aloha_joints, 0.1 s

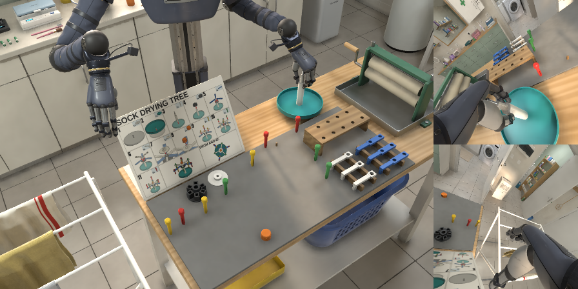R joints 35 38 -25 115 33 -94 35, 546 -241 1195, 0 0 -100, 100 0 0, 96, tips 15 -12 123, 21 106 124, 4 106 125, -13 107 122, -28 104 102. L joints -44 -4 39 131 20 -55 7, 204 434 986, 0 0 -100, -80 -60 0, 22, tips 15 -28 125, 24 -65 125, 7 -65 125, -10 -40 66, -21 -39 59. Torso joints 936. Base. Camera 1489 -6 1984, -71 5 -71, 12 99 -5
[-0.770, -0.069, 0.682, 2.281, 0.344, -0.961, 0.115, 0.23, 0.015, -0.028, 0.125, 0.024, -0.065, 0.125, 0.007, -0.065, 0.125, -0.010, -0.040, 0.066, -0.021, -0.039, 0.059, 0.605, 0.668, -0.437, 2.015, 0.576, -1.639, 0.604, 1.00, 0.015, -0.012, 0.123, 0.021, 0.106, 0.124, 0.004, 0.106, 0.125, -0.013, 0.107, 0.122, -0.028, 0.104, 0.102, 0.936, 0.000, 0.000, 0.000]

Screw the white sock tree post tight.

[-0.774, -0.061, 0.682, 2.278, 0.353, -0.958, 0.111, 0.03, 0.018, -0.058, 0.114, 0.022, -0.050, 0.121, 0.006, -0.050, 0.119, -0.010, -0.040, 0.063, -0.021, -0.039, 0.057, 0.605, 0.667, -0.438, 2.014, 0.576, -1.639, 0.604, 1.00, 0.015, -0.012, 0.123, 0.021, 0.106, 0.124, 0.004, 0.106, 0.125, -0.013, 0.107, 0.122, -0.028, 0.104, 0.102, 0.936, 0.000, 0.000, 0.000]
